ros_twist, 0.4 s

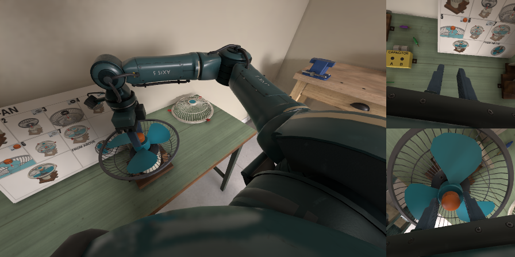R 439 -95 188, 0 -1 -100, 89 -46 1, 49. L 484 296 267, 54 -8 -84, -14 -99 0, 27. Base. Head -38 43. Camera 94 -51 506, 57 -45 -69, -62 -78 0

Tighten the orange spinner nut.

right_twist: {linear: {x: 0.000, y: -0.001, z: -0.001}, angular: {x: 0.01, y: 0.02, z: 1.87}}
right_gripper: {position: 0.049}
left_twist: {linear: {x: 0.000, y: 0.000, z: 0.000}, angular: {x: 0.00, y: 0.00, z: 0.00}}
left_gripper: {position: 0.027}
cmd_vel: {linear: {x: 0.000, y: 0.000}, angular: {z: 0.000}}
head: {pan: 0.00, tilt: 0.00}
